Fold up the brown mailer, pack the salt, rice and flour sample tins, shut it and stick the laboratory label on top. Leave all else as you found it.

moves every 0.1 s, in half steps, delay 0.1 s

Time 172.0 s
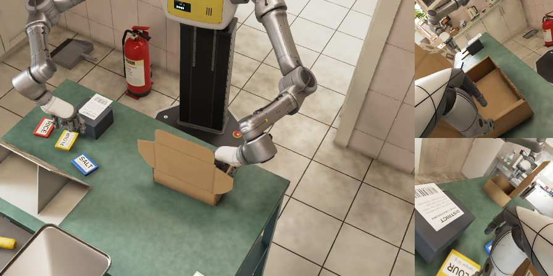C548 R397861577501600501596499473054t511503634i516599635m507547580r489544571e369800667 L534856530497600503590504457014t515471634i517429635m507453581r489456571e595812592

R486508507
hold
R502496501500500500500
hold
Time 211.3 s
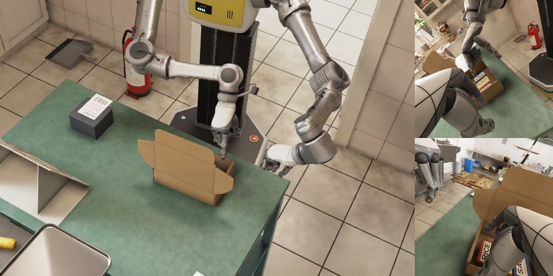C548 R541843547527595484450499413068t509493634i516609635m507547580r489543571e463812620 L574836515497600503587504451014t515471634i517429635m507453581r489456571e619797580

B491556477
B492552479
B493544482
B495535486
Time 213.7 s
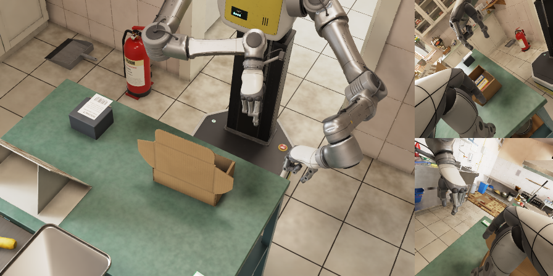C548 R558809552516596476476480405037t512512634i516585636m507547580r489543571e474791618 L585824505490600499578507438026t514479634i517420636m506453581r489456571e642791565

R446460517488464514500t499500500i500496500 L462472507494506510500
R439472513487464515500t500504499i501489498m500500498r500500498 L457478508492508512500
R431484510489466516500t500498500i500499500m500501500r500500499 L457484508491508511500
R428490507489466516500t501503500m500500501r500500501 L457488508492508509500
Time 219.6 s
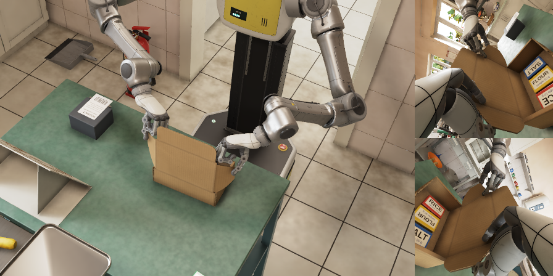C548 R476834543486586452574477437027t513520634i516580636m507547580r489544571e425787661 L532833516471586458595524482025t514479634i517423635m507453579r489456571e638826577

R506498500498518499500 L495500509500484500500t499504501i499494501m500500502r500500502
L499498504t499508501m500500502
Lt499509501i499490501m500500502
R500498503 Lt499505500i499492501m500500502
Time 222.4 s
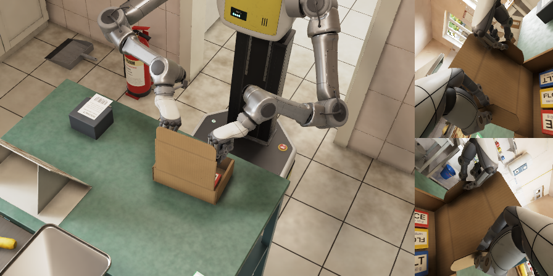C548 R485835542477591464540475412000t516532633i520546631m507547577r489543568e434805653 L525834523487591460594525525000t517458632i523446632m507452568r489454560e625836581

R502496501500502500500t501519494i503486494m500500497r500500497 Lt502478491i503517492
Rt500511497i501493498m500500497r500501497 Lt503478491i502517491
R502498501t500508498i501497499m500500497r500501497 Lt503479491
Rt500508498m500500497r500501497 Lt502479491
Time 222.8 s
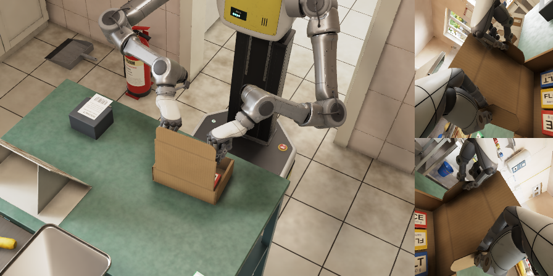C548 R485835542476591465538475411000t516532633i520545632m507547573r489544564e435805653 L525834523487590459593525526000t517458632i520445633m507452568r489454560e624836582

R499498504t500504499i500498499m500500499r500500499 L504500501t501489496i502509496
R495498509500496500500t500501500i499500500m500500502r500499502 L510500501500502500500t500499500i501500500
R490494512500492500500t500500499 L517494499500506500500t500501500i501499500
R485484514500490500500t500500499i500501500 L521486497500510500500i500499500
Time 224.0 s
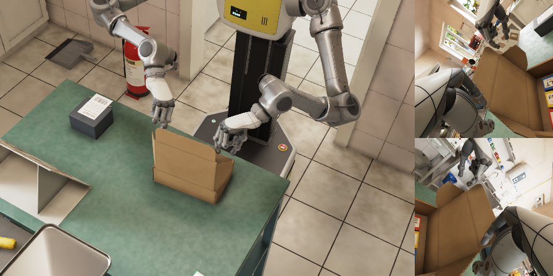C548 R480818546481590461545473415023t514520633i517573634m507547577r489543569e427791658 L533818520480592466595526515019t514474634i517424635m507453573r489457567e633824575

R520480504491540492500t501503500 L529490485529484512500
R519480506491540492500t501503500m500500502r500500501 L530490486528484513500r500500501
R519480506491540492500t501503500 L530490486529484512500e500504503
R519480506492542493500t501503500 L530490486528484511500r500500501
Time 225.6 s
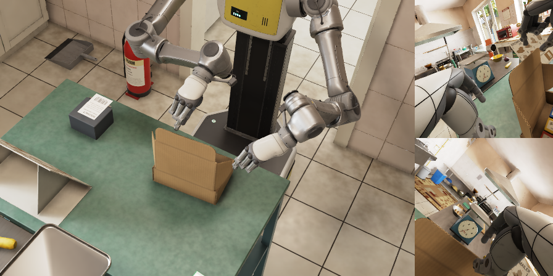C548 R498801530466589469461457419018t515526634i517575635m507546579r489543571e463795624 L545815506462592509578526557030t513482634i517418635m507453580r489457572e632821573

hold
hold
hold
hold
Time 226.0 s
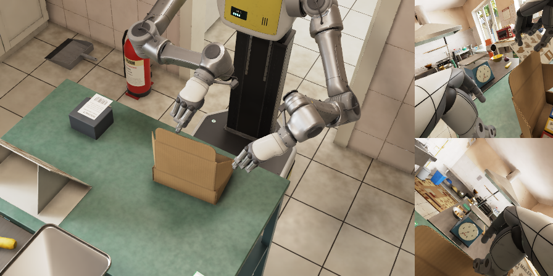C548 R498800528466589469461456419018t515526634i517575635m507546579r489543571e464794623 L545815506462592509578526557030t513482634i517418635m507453580r489457572e632821573

hold
R499498504
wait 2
R497498503
hold
R497500503
R499516504
R498534506500498500500
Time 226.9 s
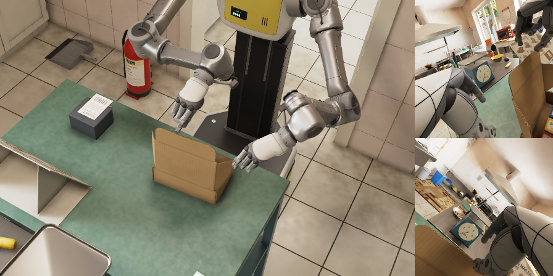C548 R498800528466589469461456419018t515526634i517575635m507546579r489543571e464794624 L545815506462592509578526557030t513482634i517418635m507453580r489457572e632821573

R497546503500496500500e494524510
R496546502e494522510
R496538499e499520507
R497528500e500516506
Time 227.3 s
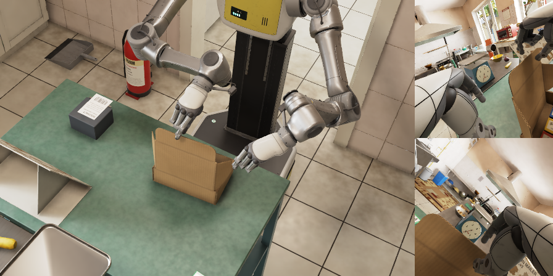C548 R498809528466589468463456418018t515526634i517575635m507546579r489543571e463799625 L545815506462592509578526557030t513482634i517418635m507453580r489457572e632821573

R499512502
hold
hold
hold
Rt501503500i500497500
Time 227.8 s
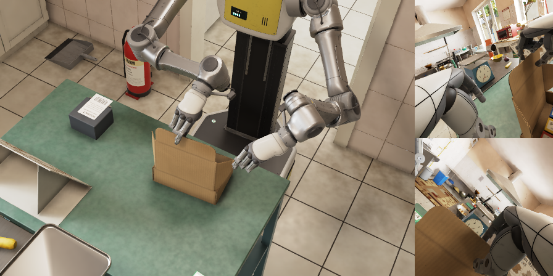C548 R497813527467589468463456418018t515526634i517575635m507546579r489543571e463801626 L545815506462592509578526557030t513482634i517418635m507453580r489457572e632821573

hold
Rt501503500
Rt501503500i500497500
Ri500497500
Rt501503500i500497500
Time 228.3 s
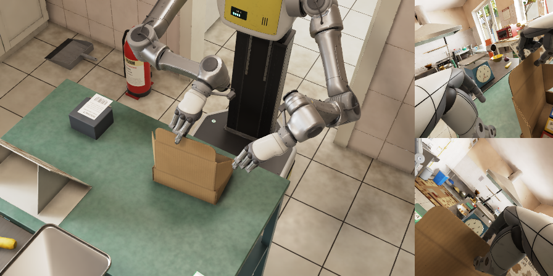C548 R497813527467589468463456418012t515530634i517571635m507546579r489543571e463801626 L545815506462592509578526557030t513482634i517418635m507453580r489457572e632821573

Rt501503500i500497500
Ri500497500
Rt501503500i500497500
Ri500496500
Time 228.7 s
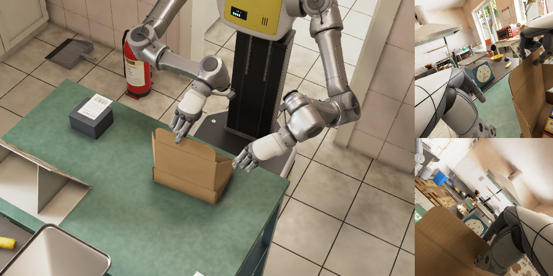C548 R497813527467589468463456418008t516533634i517568635m507546580r489543571e463801626 L545815506462592509578526557030t513482634i517418635m507453580r489457572e632821573

Rt500503500i500496500
Rt500503500i500496500
Ri500496500
Rt500503500i500496500
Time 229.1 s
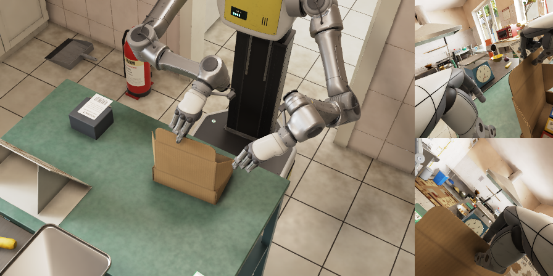C548 R497813527467589468463456418002t516537634i517563635m507547580r489543571e463801626 L545815506462592509578526557030t513482634i517418635m507453580r489457572e632821573

Ri500496500
Rt500503500i500496500
Rt500503500i500495500
Ri501496500
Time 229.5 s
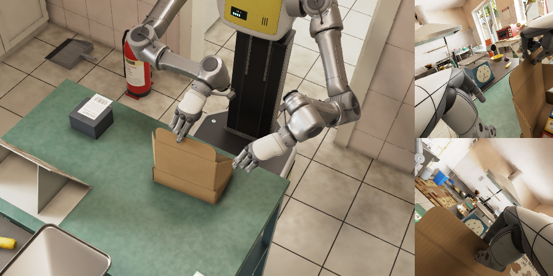C548 R497813527467589468463456418000t517539634i517559636m507547580r489543571e463801626 L545815506462592509578526557030t513482634i517418635m507453580r489457572e632821573

Rt500503499i501495498
Rt501514495i503485493m500500498r500500498
Rt502524490i504477488m500500496r500500497
R500500506t503527488i505476487r500500497
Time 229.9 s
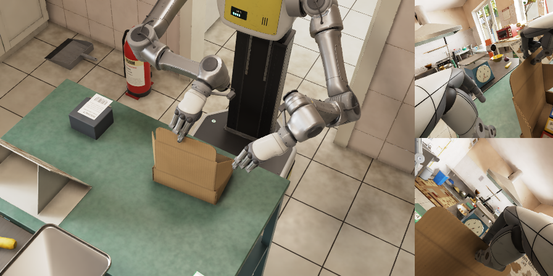C548 R497813527467589468463457418000t517540634i518555635m507547579r489543570e463801626 L545815506462592509578526557030t513482634i517418635m507453580r489457572e632821573

R506498518497500500500t503526488i504476488m500500497r500500497
R511500530493500502500t503525489m500500497r500500497
R511500528486500507500t503525489m500500497r500500497
R504502517478500510500t503524489m500500497r500500497
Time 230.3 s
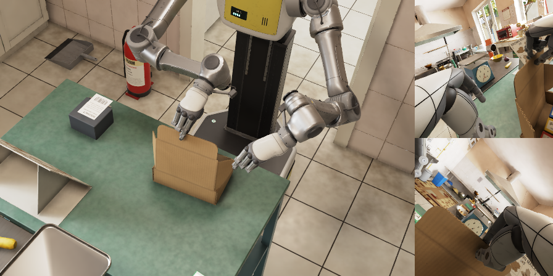C548 R499813531466587465463454419000t517542633i518555635m507547574r489543566e462802627 L545815506462592509578526557030t513482634i517418635m507453580r489457572e632821573

R501508508470500514500t503525489m500500497r500501497
R502516507466500515500t503525489m500500497r500501497e491526516
R503524508464500517500t503524489m500500497r500501497e494528516
R502534507464500517500t503524489m500501498r500501498e498534517
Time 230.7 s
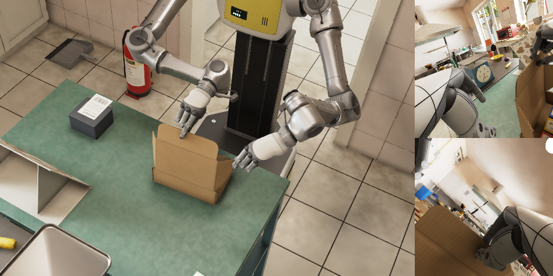C548 R499814532458574448468434432000t517542633i518556635m507547570r489544563e461807630 L545815506462592509578526557030t513482634i517418635m507453580r489457572e632821573

R500546503464500517500t503524489m500501498e504540517 L499500502500498500500
R500554500464500517500t502521491i505474487m500501499r500502499e507540516
R500560500464500517500t502520491i505472486m500501499e511540515
R500558500466500515500t501518492
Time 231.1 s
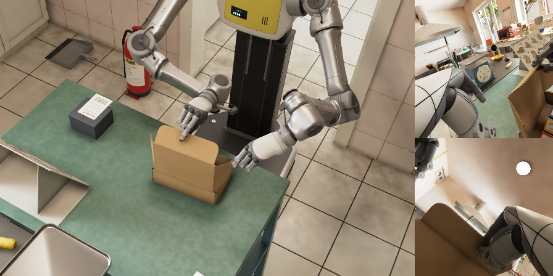C548 R499819532450553432477416451000t518547631i517559636m507548568r489546561e461813633 L545815506462592509577526558030t513482634i517418635m507453580r489457572e632821573

R499554502466500515500t502520491
R500546503466498515500t502522490
R500542503469498515500t502523489i505472486 L500496503
R500536503470500514500t502523489
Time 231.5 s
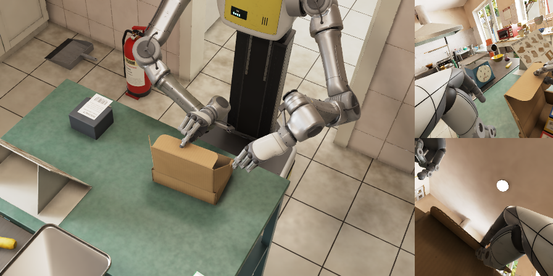C548 R500828532446528421488404474000t518544633i517559636m507549568r489547560e464820635 L545815506462592509577526558030t513482634i517418635m507453580r489457572e632821573

R499530502477500512500t502523489
R499522502484500507500t503523489
R500514500492500503500t503523489
Rt503523489
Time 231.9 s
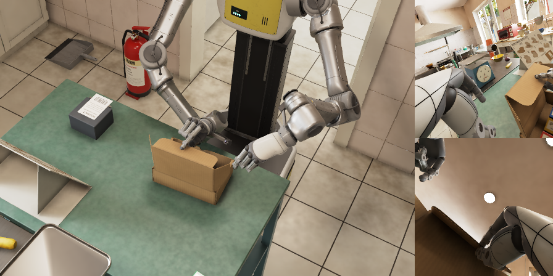C548 R500831532444510418495400491000t518544633i518560636m507549568r489547560e469824635 L545815506462592509577526558030t513482634i517418635m507453580r489457572e632821573

Rt503523489i505471486
Rt503523489
Rt502518492i504478490
R499500502508500497500t501506498i502492498e494492498
R500492503512500495500t500499500i501500500
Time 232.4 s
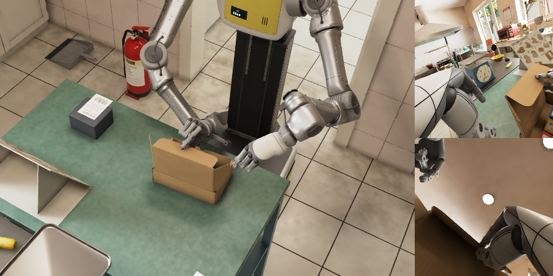C548 R500831532444509418496400492000t518544633i517560636m507549568r489547560e470825634 L545815506462592509577526558030t513482634i517418635m507453580r489457572e632821573

R504484511516500493500i501500500
R510478522516500493500t500499500i501500499
R518478534511500493500t500498500i500499499
R526482543t500496500i500501499
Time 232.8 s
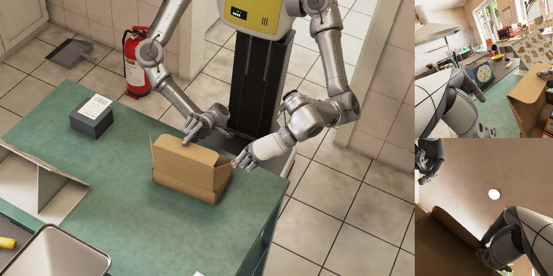C548 R501828535445519419492402482000t517543633i518564637m507549568r489547560e466822635 L545815506462592509577526558030t513482634i517418635m507453580r489457572e632821573

R534486553t499492501i499505499m500499503r500499503e499506504
R533484557t498489501i498509498m500498505r500499506e499504504
R504480554t498487501i498512498m500499508r500499506e481506516
R470476551t498486501i499514498r500499506e460514537
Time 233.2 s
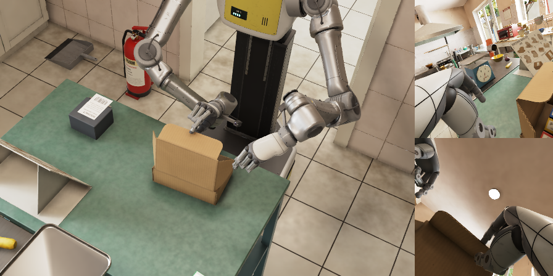C548 R508825545445521419491402481009t516534634i516571635m507547572r489546565e465823637 L545815506462592509577526558030t513482634i517418635m507453580r489457572e632821573

R439468556t498487501i500512500m500501504r500498505e437508552
R425462563502500501500t498490500i500506501m500500504r500498504e422490557
R420462560508494497500t499495500m500500504e410470562
R420464550515488492500i500499501e406456567
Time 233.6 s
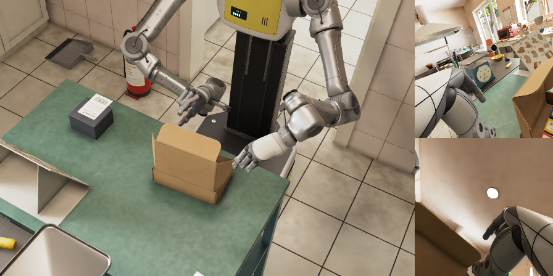C548 R496819556446522419491403479030t513519634i516584635m507547578r489543571e453824646 L545815506462592509577526558030t513482634i517418635m507453580r489457572e632821573

R431472531522484487500e415450562
R448482511526480485500
R462486499527478487500
R467490495527478487500
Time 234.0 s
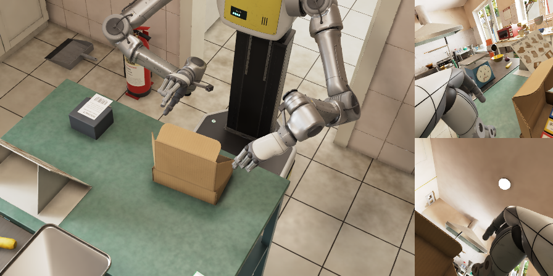C548 R484815561459540418486408462031t513518634i516583635m507547580r489543571e436815659 L545815506462592509577526558030t513482634i517418635m507453580r489457572e632821573

R468490494529478485500
R468492494529478485500e456436539
R468490494527478484500e459432539
R468490494527478484500e463428537
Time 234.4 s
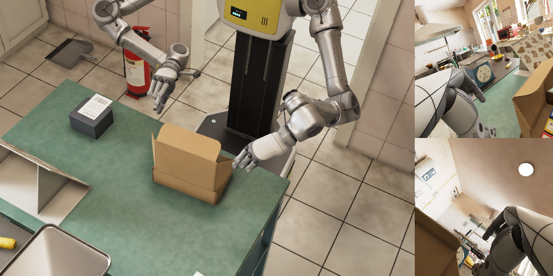C548 R478814559476559423485419443031t513518634i516583636m507547580r489543571e426803667 L545815506462592509577526558030t513482634i517418635m507453580r489457572e632821573

R467492493530478483500e469432536
R468492491530478483500e473432535
R468492491529478485500e479430527
R468492491529478485500
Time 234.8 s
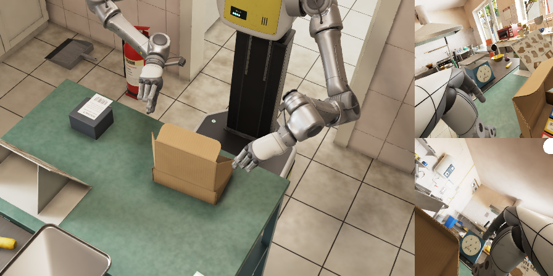C548 R472814558495576435487435425031t513518634i516583636m507547580r489543571e419789675 L545815506462592509577526558030t513482634i517418635m507453580r489457572e632821573

R467492490529478485500
R467492490529476485500 L499498502
R469494490529476485500 L489498507
R471492488530478483500 L480498512
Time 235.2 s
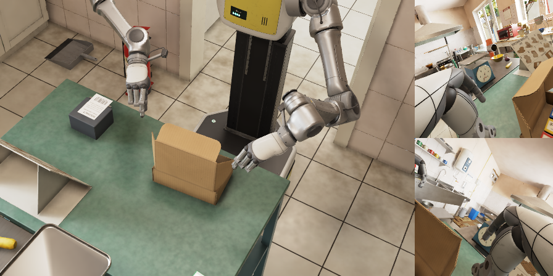C548 R466814556513587452494452412031t513518634i516583636m507547580r489543571e417774679 L545815506462592509577526558030t513482634i517418635m507453580r489457572e632821573

R474496481530478483500 L474496515500498500500
R481496470527480484500 L471496515
R498498453519486490500 L473498513500498500500
R515502442512492495500 L477500512500498500500
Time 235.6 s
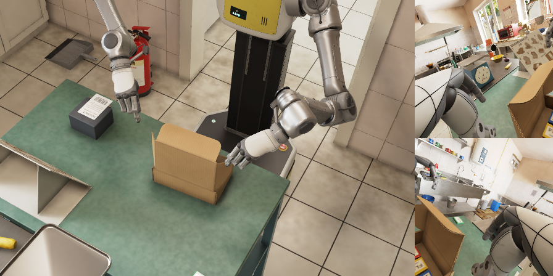C548 R462814552529592473504470405031t513518634i516583636m507547580r489543571e420753673 L539815509462592509577526559030t513482634i517418635m507453580r489457572e629821573

R527508444 L482498511
R526506457 L487498510498498499500
R517504477
hold
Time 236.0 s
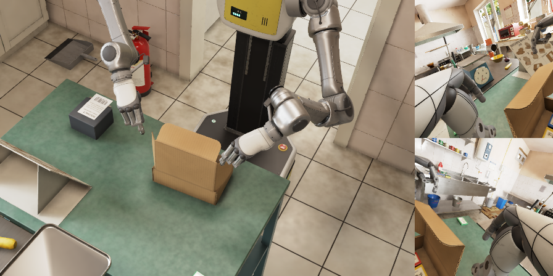C548 R467815541531592477506474404031t513518634i516583636m507547580r489543571e430743659 L535815510463592508576526560030t513482634i517418635m507453580r489457572e627822573

hold
R502498504500500500500 L500498503
hold
hold
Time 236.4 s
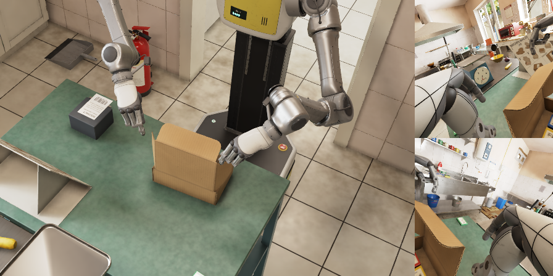C548 R467815541531592477506474404031t513518634i516583636m507547580r489543571e430744658 L535815510463593508576526560030t513482634i517418635m507453580r489457572e626822573

hold
hold
R502500504
hold
hold
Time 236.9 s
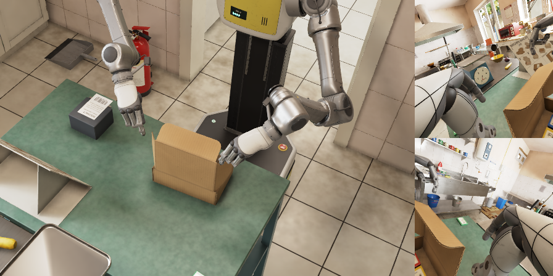C548 R467815541531592477506474404031t513518634i516583636m507547580r489543571e431744658 L535815510463593508576526560030t513482634i517418635m507453580r489457572e626822573

hold
R506518502 L498518506
R510540501 L493540508
R511556499 L491554508
R511556499 L491554508
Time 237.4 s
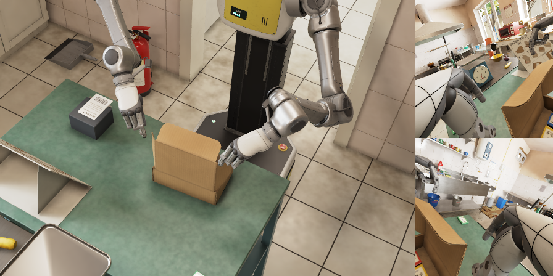C548 R468819541531592477506474404031t513518634i516583636m507547580r489543571e429749657 L535819511463593508576526560030t513482634i517418635m507453580r489457572e626824574

R511548499 L493550508
R513538500 L494536510
R521520500 L486520517
R531508498 L478506523
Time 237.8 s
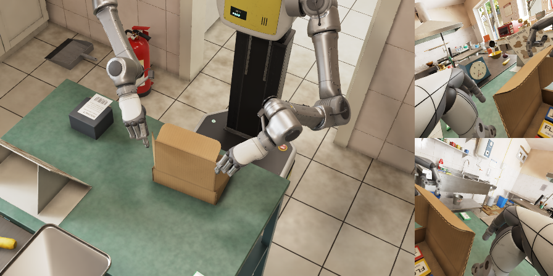C548 R470829540531592477506474403031t513518634i516583636m507547580r489543571e427761656 L533829512463593508576525560030t513482634i517418635m507453580r489457572e626830578

R533500502e510510482 L479500524
R529500506e505508491 L485500524
R528498508e504512493 L488500524
R525500508t500501500e502514494 L489500522
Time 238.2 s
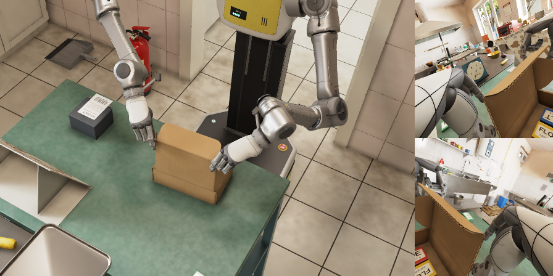C548 R476831540531592477506474404031t513518634i516583636m507547580r489543571e428764655 L529831516463593508576526560030t513482634i517418635m507453580r489457572e625832579

R520500507499500502500e502518494 L492500519499498502500t500499500
R519502508496500502500e498526499 L494500519496498502500
R520508520490498505500e490552515 L502506528490500505500e505526522
R521514534485498505500t500501499e482578530 L510512538485500508500
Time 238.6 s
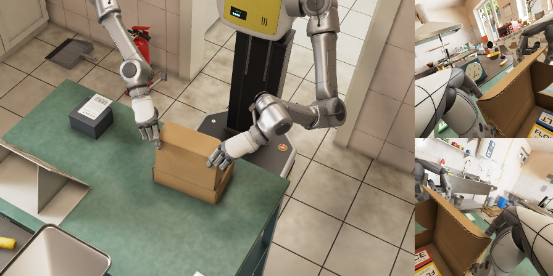C548 R480831541530592476506473404031t513518634i516583636m507547580r489543571e427768655 L527831520462592506575527560030t513482634i517418635m507453580r489457572e624834581

R519524545481500507500t500501499e479602546 L516524546482500508500
R521526547477500509500e485606548 L518524547478500510500
R522536548475500510500t500501500 L519534548475502510500
R522544545475500510500m499500501 L519542545475502510500
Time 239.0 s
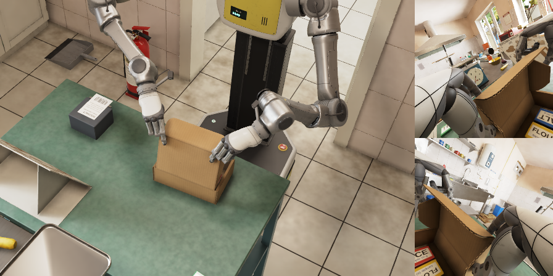C548 R484834548525590465509461408031t513519634i516583636m507547580r489543571e423785664 L529834527457590494573539556030t513482634i517418635m507453579r489457572e630844590

R522550539472500511500 L516548543475500510500t500499500
R520552535472500511500 L514550539474500512500m499499501
R517552533475500510500 L513550534474500512500
R515550526478500510500m500500501 L511550528478500510500
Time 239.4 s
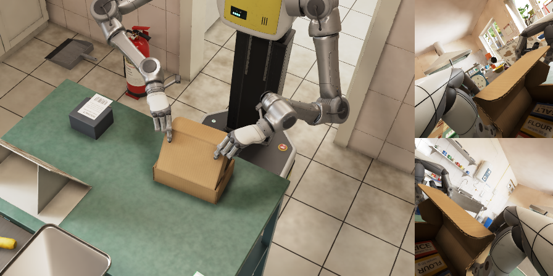C548 R487843555518584448512446417030t513519634i516584636m506547580r489543571e425809675 L533843535450584478570554547030t513482634i517417635m507453580r489457572e636855606

R510544519479498509500i500499500 L507544519482500508500m500500501
R507536514484500507500 L505536512485500505500i499500500
R502522507t500501501 L503520505492500503500
R503510503i500498500
